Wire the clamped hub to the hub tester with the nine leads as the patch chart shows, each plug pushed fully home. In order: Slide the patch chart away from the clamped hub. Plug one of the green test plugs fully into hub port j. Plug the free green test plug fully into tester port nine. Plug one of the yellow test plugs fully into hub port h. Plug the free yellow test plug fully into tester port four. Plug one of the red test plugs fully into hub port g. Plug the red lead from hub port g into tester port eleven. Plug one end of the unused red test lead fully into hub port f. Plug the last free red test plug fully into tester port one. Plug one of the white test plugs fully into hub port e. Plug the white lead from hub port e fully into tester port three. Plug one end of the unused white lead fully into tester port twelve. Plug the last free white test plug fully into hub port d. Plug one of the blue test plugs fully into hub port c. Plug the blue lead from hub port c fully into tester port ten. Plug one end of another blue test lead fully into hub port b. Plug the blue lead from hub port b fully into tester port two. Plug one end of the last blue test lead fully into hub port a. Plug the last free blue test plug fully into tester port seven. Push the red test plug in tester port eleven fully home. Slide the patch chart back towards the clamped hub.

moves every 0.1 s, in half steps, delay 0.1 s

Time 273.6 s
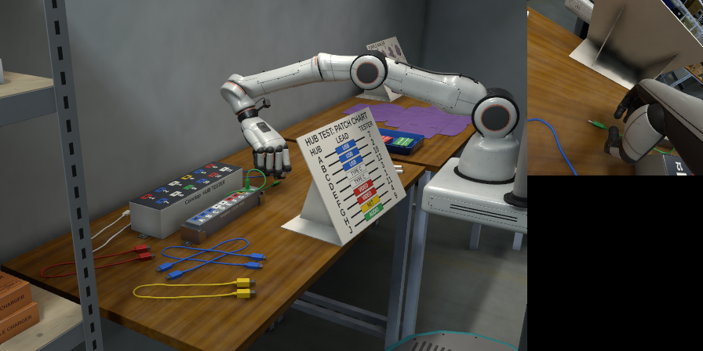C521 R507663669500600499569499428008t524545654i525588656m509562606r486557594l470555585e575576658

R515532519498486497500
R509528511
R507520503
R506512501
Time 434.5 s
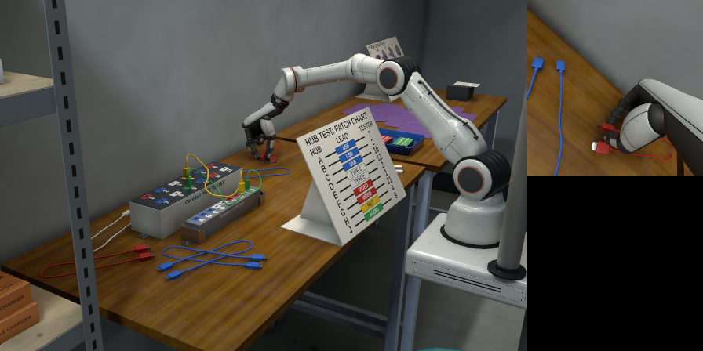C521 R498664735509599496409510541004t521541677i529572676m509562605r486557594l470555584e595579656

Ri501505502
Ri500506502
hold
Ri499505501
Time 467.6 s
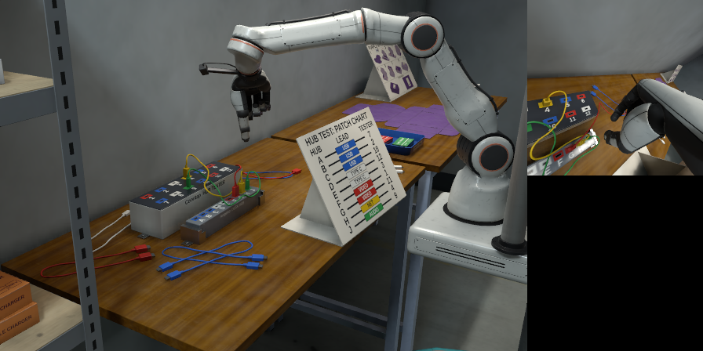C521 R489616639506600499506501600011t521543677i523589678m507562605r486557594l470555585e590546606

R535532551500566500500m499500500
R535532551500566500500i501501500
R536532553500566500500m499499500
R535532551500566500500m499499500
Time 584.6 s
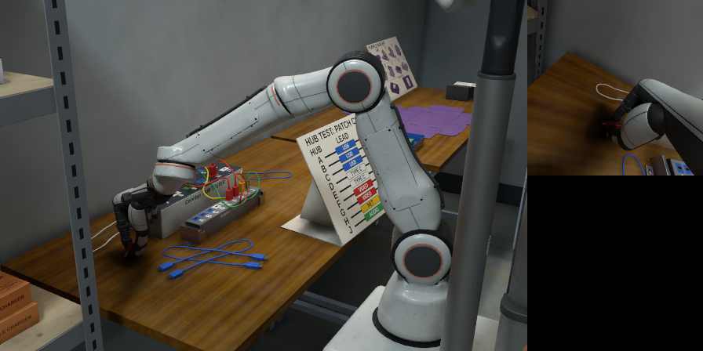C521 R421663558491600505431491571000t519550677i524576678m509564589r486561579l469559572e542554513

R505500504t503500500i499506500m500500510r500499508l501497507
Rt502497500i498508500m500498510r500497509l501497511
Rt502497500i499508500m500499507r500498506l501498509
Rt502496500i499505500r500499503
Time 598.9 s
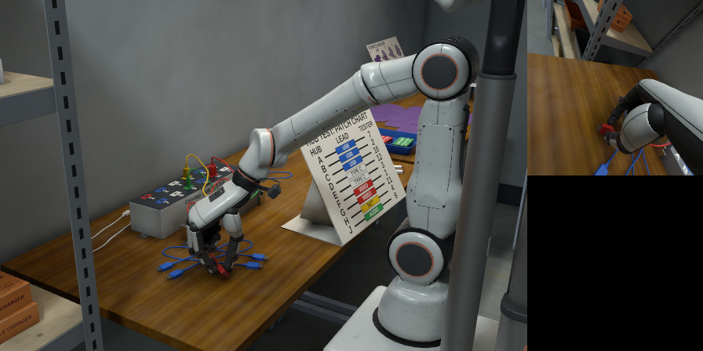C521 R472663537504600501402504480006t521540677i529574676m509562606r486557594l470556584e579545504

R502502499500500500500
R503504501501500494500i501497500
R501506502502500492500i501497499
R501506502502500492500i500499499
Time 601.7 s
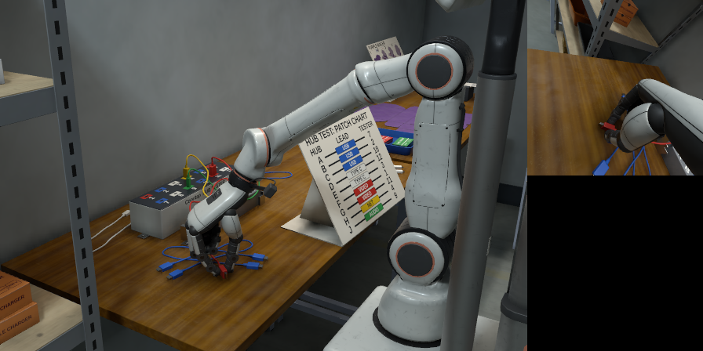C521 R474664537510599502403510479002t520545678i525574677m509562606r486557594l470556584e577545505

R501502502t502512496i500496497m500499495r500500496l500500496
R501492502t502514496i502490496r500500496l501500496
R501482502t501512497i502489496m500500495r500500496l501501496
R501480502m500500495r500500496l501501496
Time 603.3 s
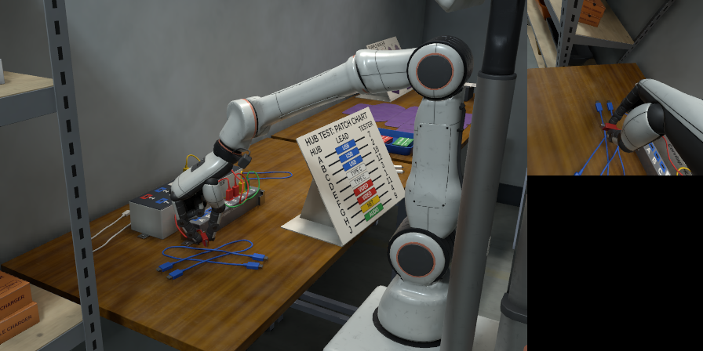C521 R459645549509600503401509507000t517548676i524574676m509564589r486560580l469560572e574546506

R411460582509552503500
R416478579512550504500
R419488580514552503500
R418492582514554503500
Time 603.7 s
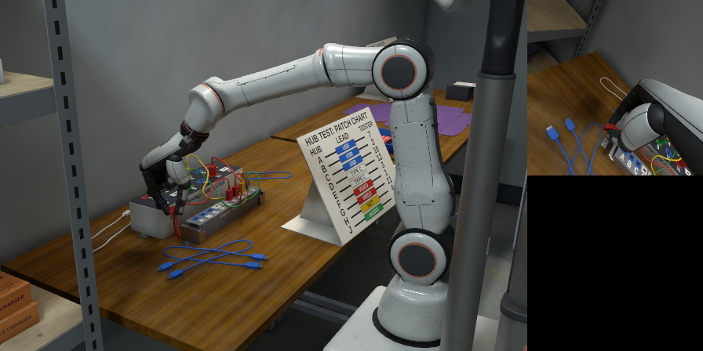C521 R440638567510599505411506545000t517548676i524574676m509564589r485561579l469560572e558548513

R426500577514550503500
R450512554513536501500
R476516529510520500500
R493510512
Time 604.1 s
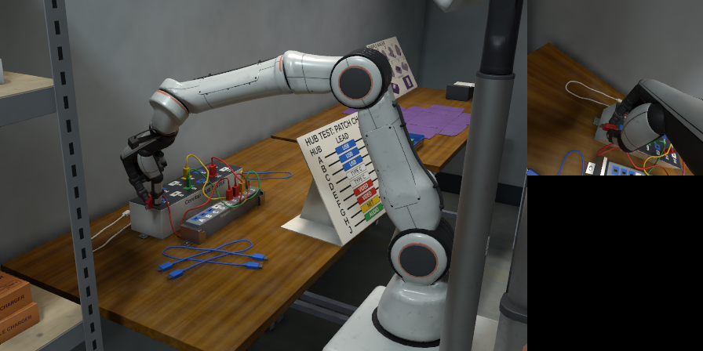C521 R428640579512599508427503568000t517548676i524574676m509564589r485561579l469560572e543554518

Ri502486494
hold
hold
hold
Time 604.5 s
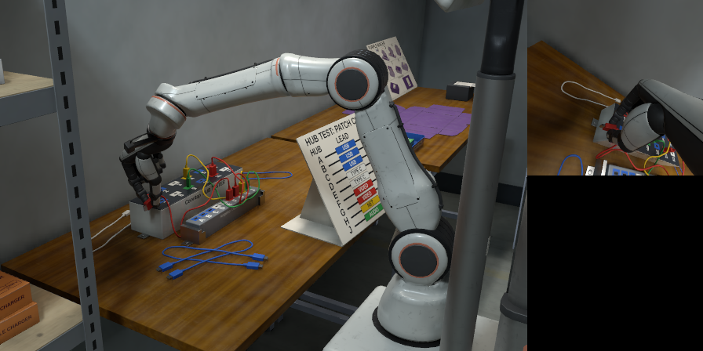C521 R428641579511599510427501568000t517548676i524574676m509564589r485561579l469560572e543554518

hold
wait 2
R504508499501504502500
R506516501501508504500t502514496
R504520502
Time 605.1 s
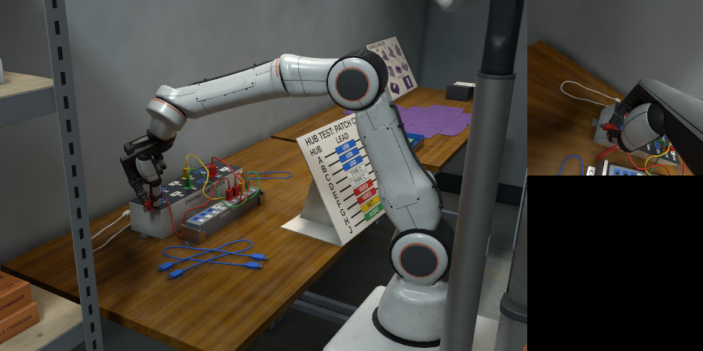C521 R428643579510599510429500570000t517548676i524574676m509564589r485561579l469560572e543554518

R504520502499504503500
R504518502497504502500
R506516501495502503500
R505518504493500505500
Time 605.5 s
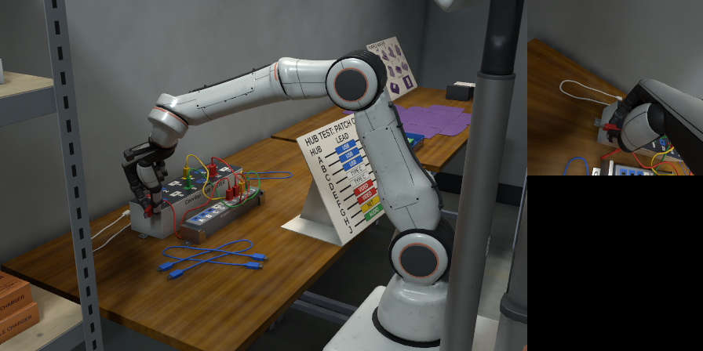C521 R428646580508599508431500572000t516548676i524574676m509564589r485561579l469560572e543554518

R506520505493500505500
R506516505492500506500
R506514505492500506500
R506514505492500506500t502514496i502488495
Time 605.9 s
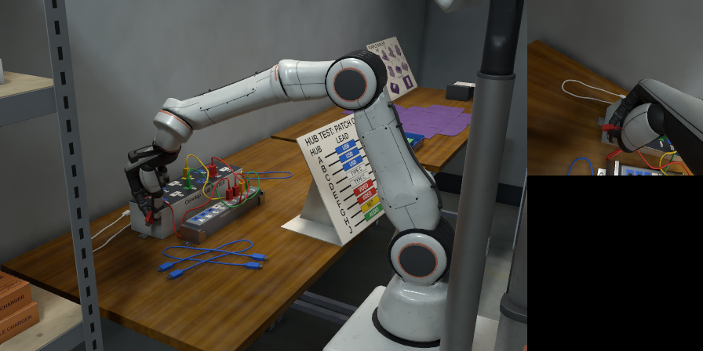C521 R428650580504600502430501572000t516547676i524573675m509564589r485561579l469560572e543554519

R507516503492500506500
R504512499
R500502493
R497498488
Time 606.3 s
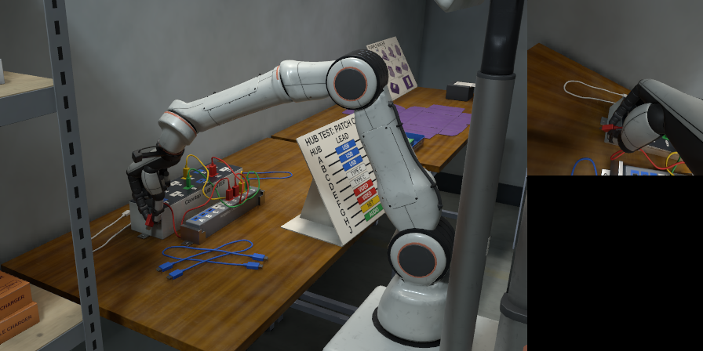C521 R428652579502600499430502572000t515548676i524573675m509564589r485561579l469560572e543554520

R493494486i502487495
R496478491
R499458496
R498438504503500498500
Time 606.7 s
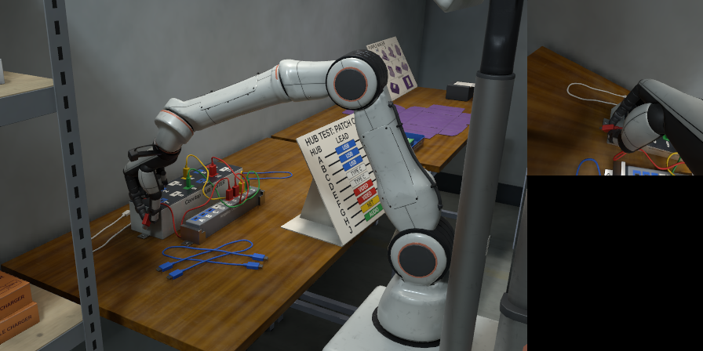C521 R427647577502600499431502572000t515548676i524573676m509564589r485561579l469560572e544554519

R495432513512500492500
R488440535526498482500
R482454558541498472500
R477466573552500467500
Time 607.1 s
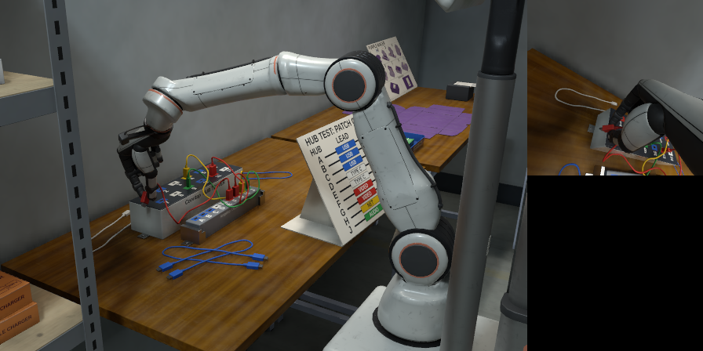C521 R425635585514598517430498571000t514548676i524573676m509564589r485561579l469560572e538556519

R477472576555500467500
R484492562544500472500
R490510543533500480500
R497524524518500490500t505514497
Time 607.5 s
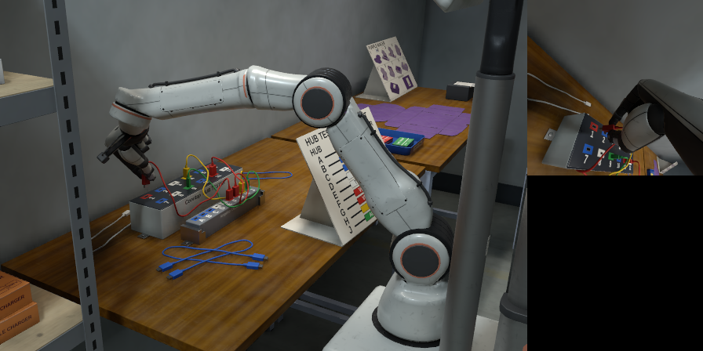C521 R422632600533583545429490570000t514548676i524573676m509564589r485561579l469560572e525564521

R500528507508498497500
R503518501
hold
hold
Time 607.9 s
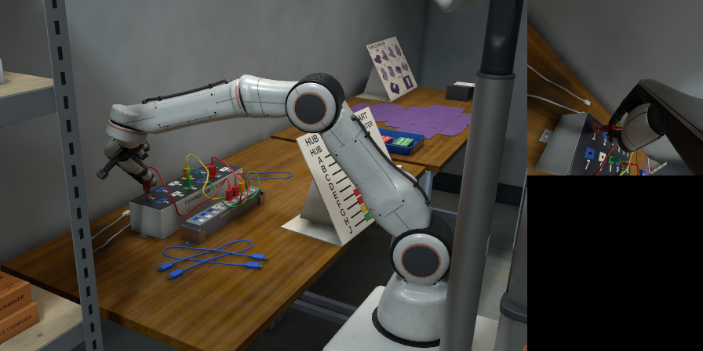C521 R421636601534581548429489569000t515547676i524573676m509564589r485561579l469560572e524565521

hold
R504498502499504506500
R504498502497510509500
R504500502495514513500
R503502501494514516500
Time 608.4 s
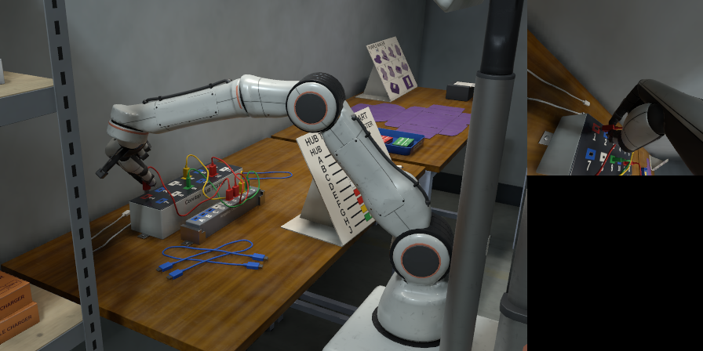C521 R422636601532583545433486573000t515547676i524573676m509564589r485561579l469560572e524565521

R503504501496510512500
R504506499
R503508501
R504508502
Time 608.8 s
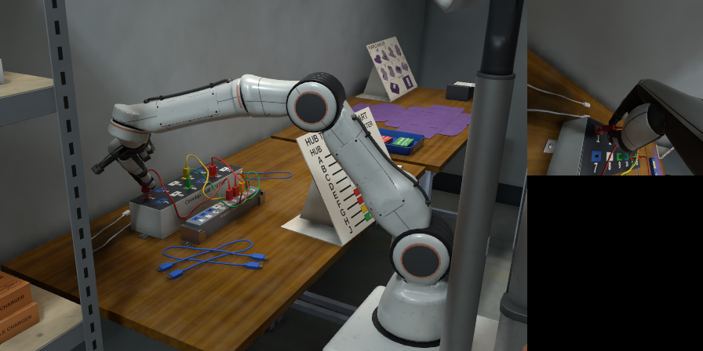C521 R422638601528587541438484577000t515547676i524573676m509564589r485561579l469560572e524565521

R505506504
R506502505
R506502505
R505502504504500499500
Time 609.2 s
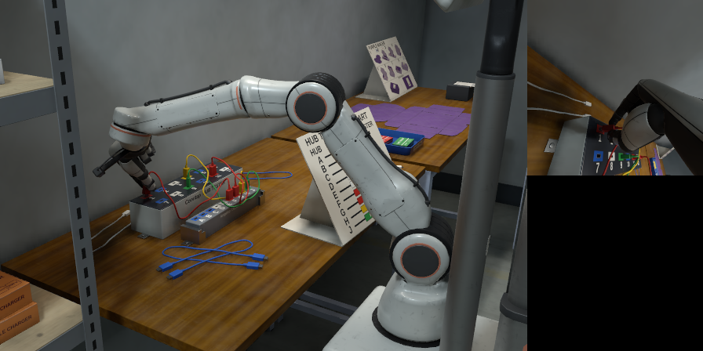C521 R422639602529586541438484577000t515547676i524573675m509564589r485561579l469560572e525565521

R501506497514500493500
R496508491524500486500
R493510486523500484500
R495508486518500488500
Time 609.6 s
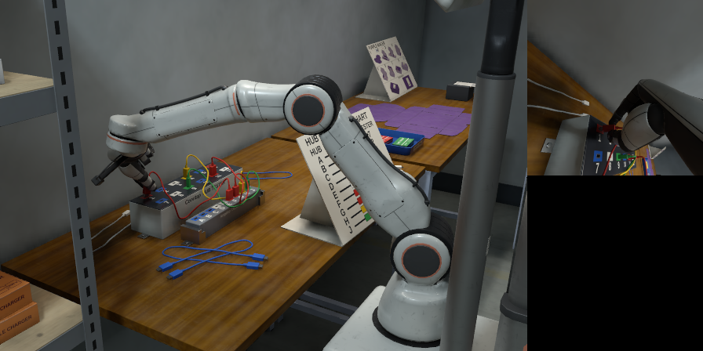C521 R421639601534579551437479575000t514548676i524573676m509564589r485561579l469560572e521568519

R499508491510500493500
Rt507513497
hold
hold
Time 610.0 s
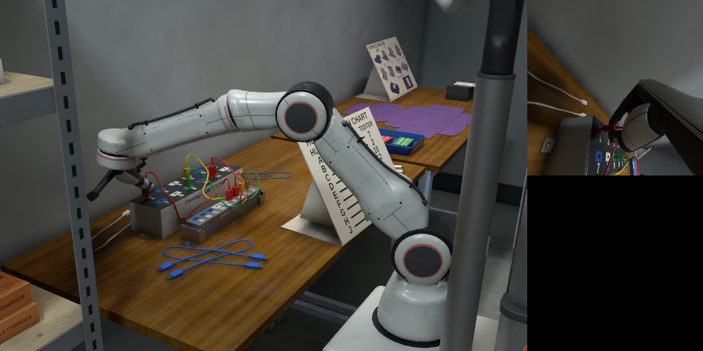C521 R421639600537574556436477573000t514548676i524573676m509564589r485561579l469560572e519569519

R503504501490502507500
R504504502480502514500
R507500507472502516500
R508496509469502519500
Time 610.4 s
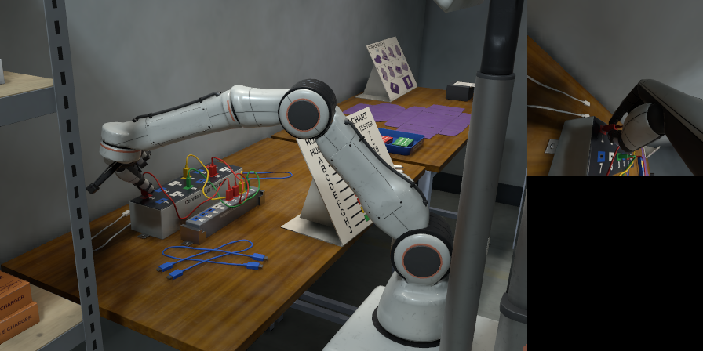C521 R421640600532583546439481577000t514548676i524573676m509564589r485561579l469560572e522567520

R507498507469502521500
R507498507467502523500
R507498507467502523500
R507498507469504521500
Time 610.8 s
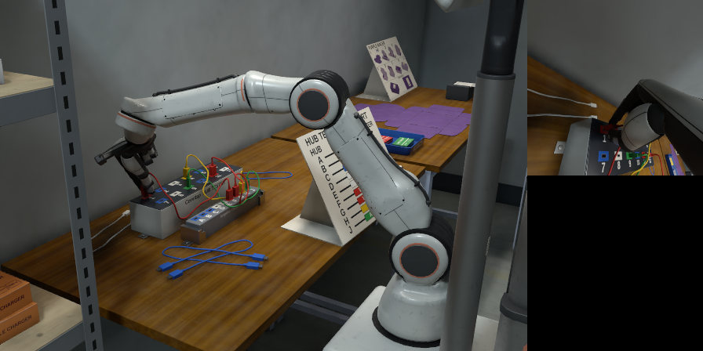C521 R421640601519595524442491581000t514548676i524573676m509564589r485561579l469560572e528564524

R508498504472504519500t508513497i503486494
R505498504477502516500
R505498504488500511500
R503500501
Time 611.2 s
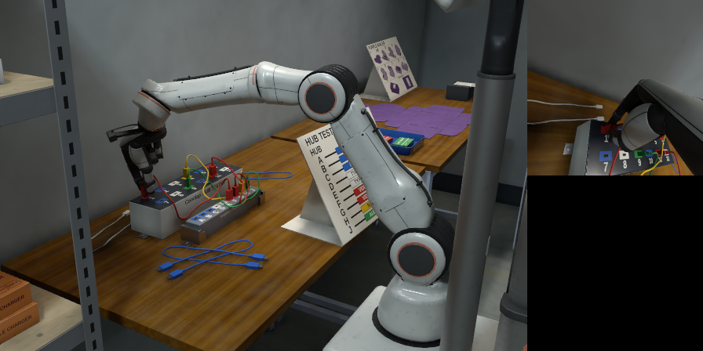C521 R422640601508599508444498583000t515548676i525573676m509564589r485561579l469560572e532562527

R501500497498500501500
hold
hold
R503504498t508516496i502484493
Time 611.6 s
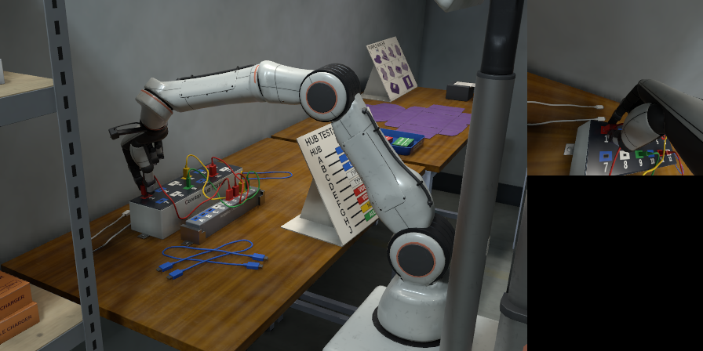C521 R422640601508599507444498583000t515548676i525573676m509564589r485561579l469560572e532562527

R503508498501500502500t508518495i502482492
R502510496
R501514494503500501500t508519495
hold
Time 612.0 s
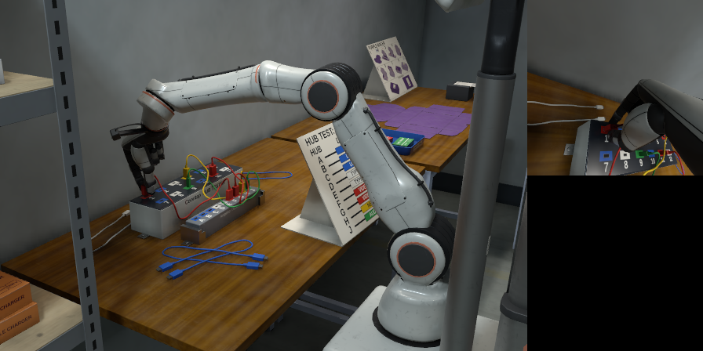C521 R422641601507599508444497583000t514548676i524573675m509564589r485561579l469560572e532561527

Ri503482491
hold
hold
hold
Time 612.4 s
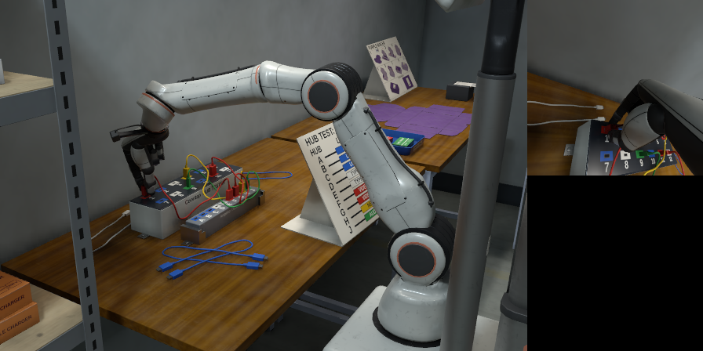C521 R422641601507599509444496583000t514548676i524572675m509564589r485561579l469560572e532561526

R504512499492500503500i503483493
R507512503489502505500
R504512502493504505500
R503512498499508503500
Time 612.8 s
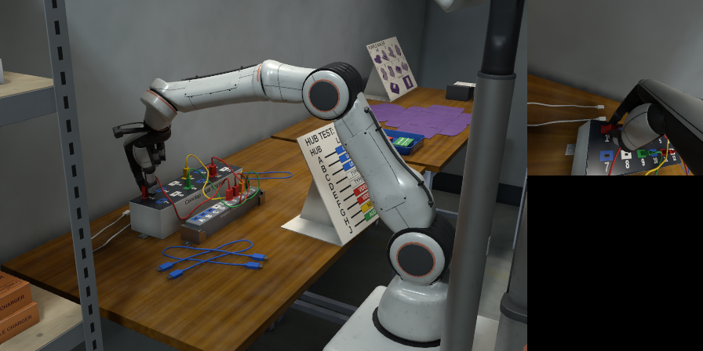C521 R422641602504600504445499583000t514548676i524572675m509564589r485561579l469560572e533561527

R503512498500514500500t510519495i503482492
R503512498500514500500
R501512497500498500500i503483492
R502512496499480498500
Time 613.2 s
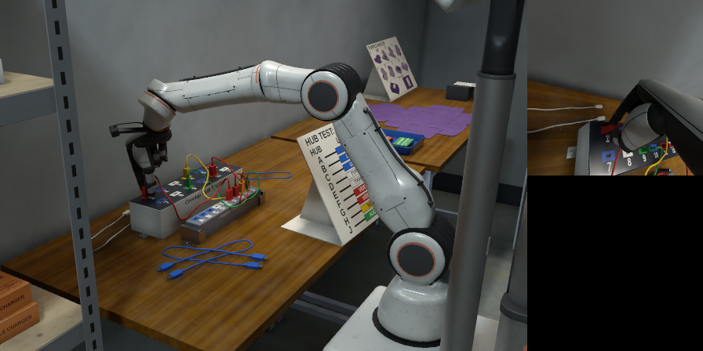C521 R422641602503600504449498586000t514548676i524572675m509564589r485561579l469560572e533561527

R502512496499476498500
R502512496500482500500
R502512496500500500500
R502512499500516500500
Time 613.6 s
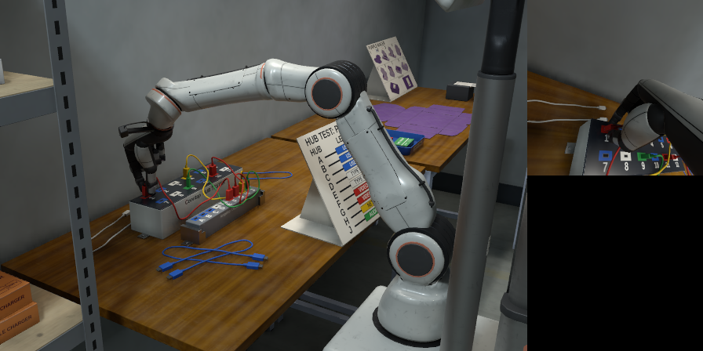C521 R422641602503600504440499580000t515547676i524572675m509564589r485561579l469560572e534561528

R501512497500514500500
hold
hold
R499512496t511521494i504481491
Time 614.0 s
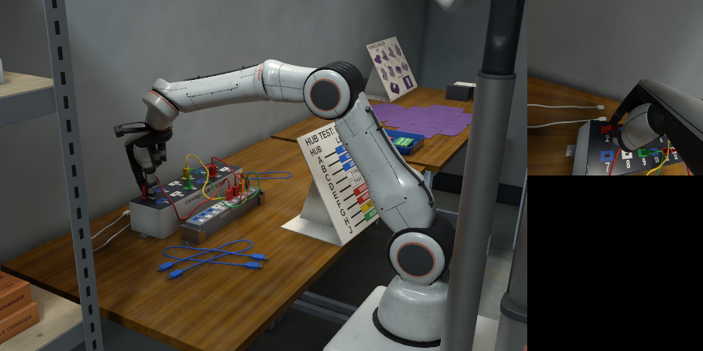C521 R422641602503600504445498584000t514547676i524572675m509564589r485561579l469560572e533561527

R498512494501498497500t511523493i504480490
R498514494502496499500
R501512497
R504512499
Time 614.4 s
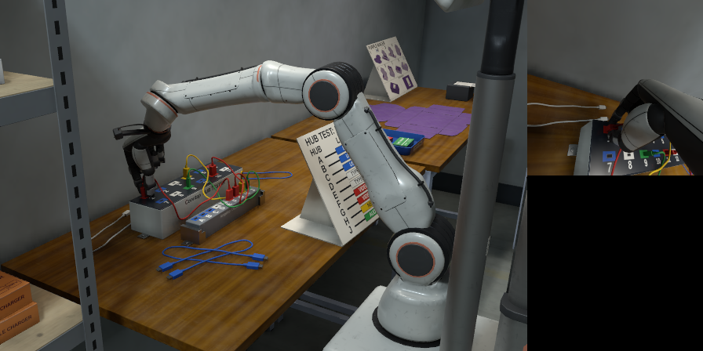C521 R421642601503600504444498583000t514547676i525570674m509564589r485561579l469560572e533561527

R506514498t513524493i503482492
hold
R507516500500502500500
hold
hold
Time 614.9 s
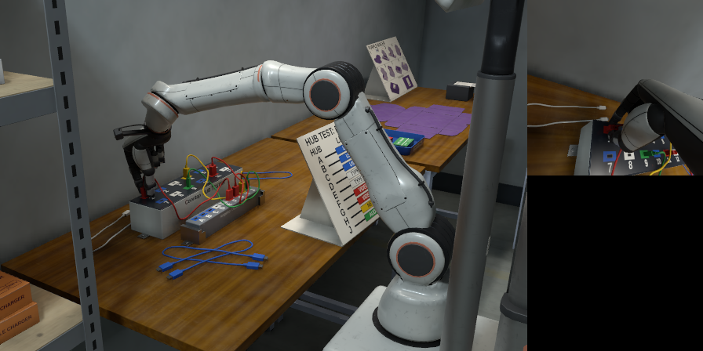C521 R421642601502600504444498583000t514547676i525571675m509564589r485561579l469560572e533561527

R507516503493500505500t514528491i504478489
R509516506486500507500t515532489i505475487
R510516510482500510500i505475486
R510516510482500510500t515533489
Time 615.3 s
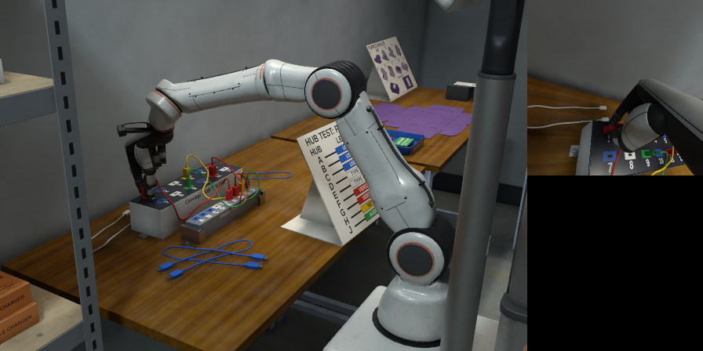C521 R422642601498600498444501583000t513547676i525570674m509564589r485561579l469560572e535561529

R509518506488500508500t515534488i505476487
R507520503
R504522499
R504524499502500499500t511536486i504481490
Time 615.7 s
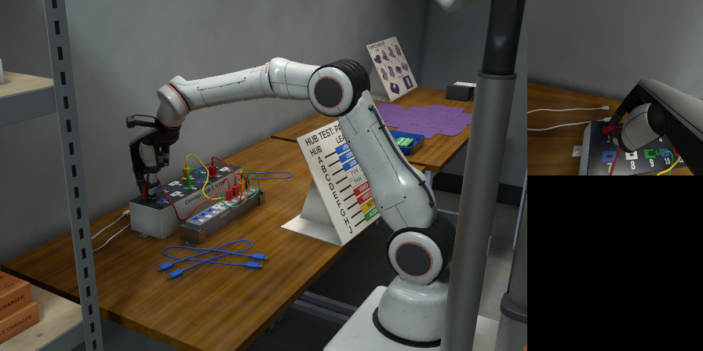C521 R422643602493599491444504583000t513546676i525569674m509564589r485561579l469560572e536560530

hold
R504524499
hold
hold
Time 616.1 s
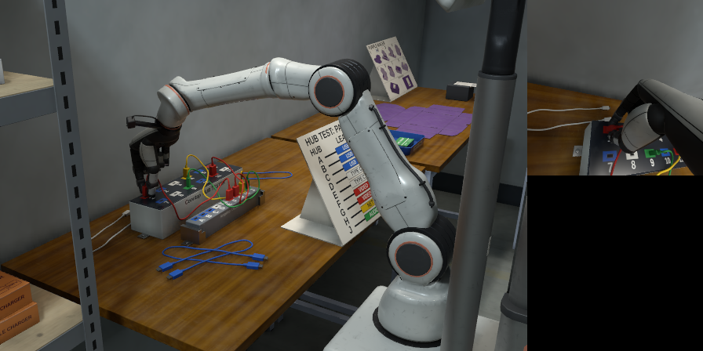C521 R422643602493599491444503583000t513547675i525570674m509564589r485561579l469560572e536560530

R503524501t511532489i503483492
R501524502502502499500t511529491i503485494
R503526501502504499500t511528491i503486494
R503528501502508499500t511526492i502487495
R502528499502512499500i501488495
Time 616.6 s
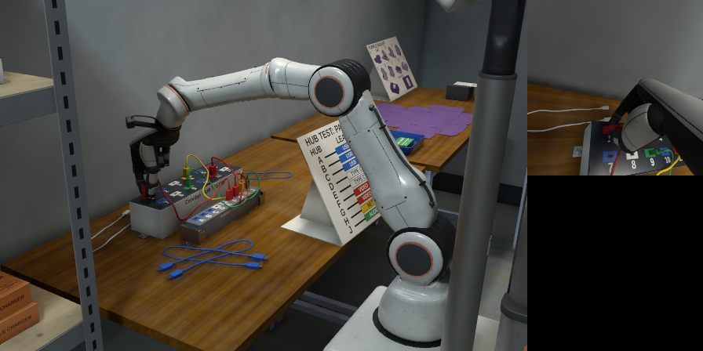C521 R422643602492599491446503584000t513548675i526570674m509564589r485561579l469560572e536560530

R502528499503512498500t511524493
R503528501502498496500t511525493
R501528502501480497500
R503528501500476500500t511524493
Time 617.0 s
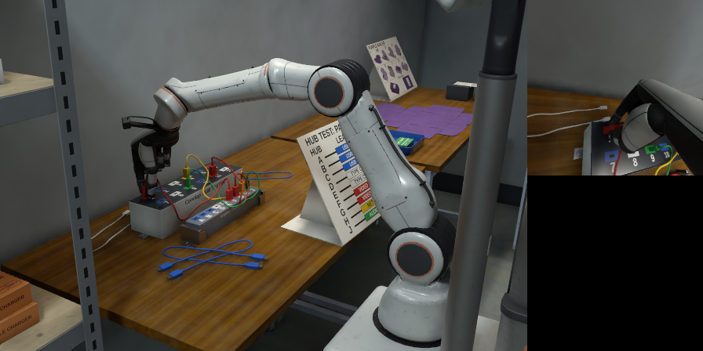C521 R422643602493599492447503585000t512548675i525571674m509564589r485561579l469560572e536560530

R503528501500482500500
R503528501502500499500i502488495
R504528502502516499500t510524493
R503528501502514499500
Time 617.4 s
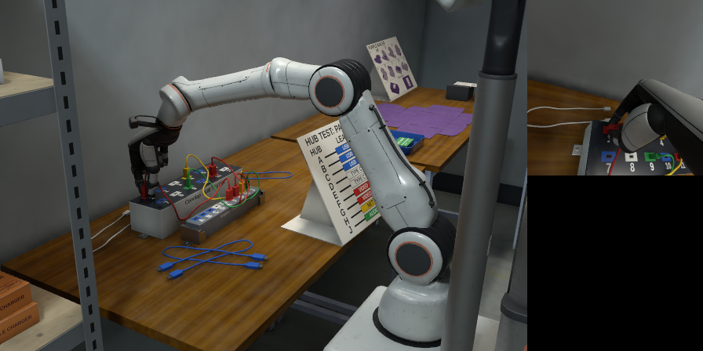C521 R422643602493599491442503581000t513547676i525571675m509564589r485561579l469560572e536560530

R503528501
hold
hold
R504520499t510522494i501490496
